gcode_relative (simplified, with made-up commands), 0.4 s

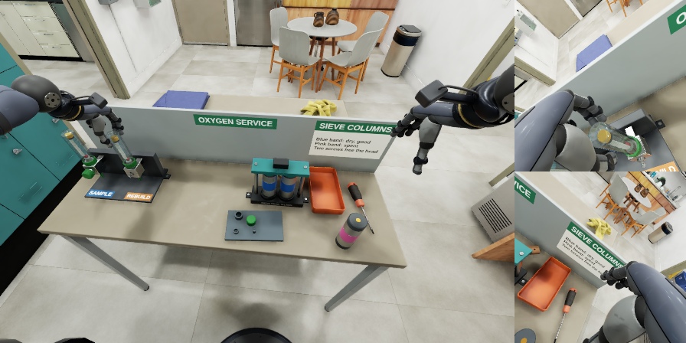R 504 -290 1203, 0 0 -100, 100 0 0, 96, tips 15 -12 123, 21 106 124, 4 106 125, -13 107 122, -28 104 102. L 609 485 1102, 0 0 -100, -99 -11 0, 44, tips 15 -17 124, 23 -76 125, 6 -76 125, -10 -40 65, -21 -38 58. Base. Camera 129 6 1515, 67 5 -74, 8 -100 0

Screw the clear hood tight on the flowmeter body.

T2 G91 G1 X0.1 Y-0.5 Z0.8 A0.0 B-0.1 C39.6 S44.1
T2 M100 (little) -0.5 -0.1 1.1
